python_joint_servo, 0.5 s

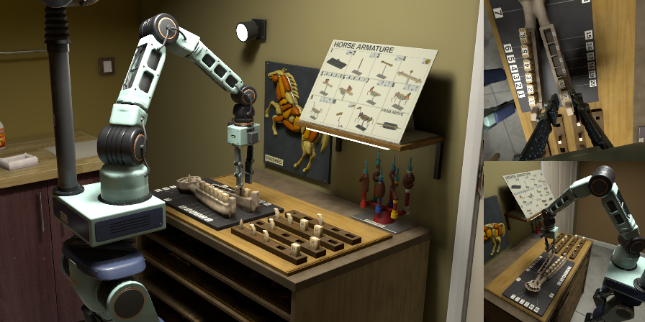R joints -36 32 -34 106 23 48 72, 499 74 136, 1 -1 -100, 99 14 1, 28. Torso joints 407. Base. Camera -711 -1538 767, 57 77 -27, 80 -60 1
arm.servo_j([-0.624, 0.555, -0.591, 1.858, 0.396, 0.839, 1.264])
arm.gripper.move(0.028)
torso.move(0.407)
base.move(0.000, 0.000, 0.000)

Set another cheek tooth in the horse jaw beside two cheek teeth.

arm.servo_j([-0.372, 0.580, -0.604, 1.801, 0.411, 0.880, 1.059])
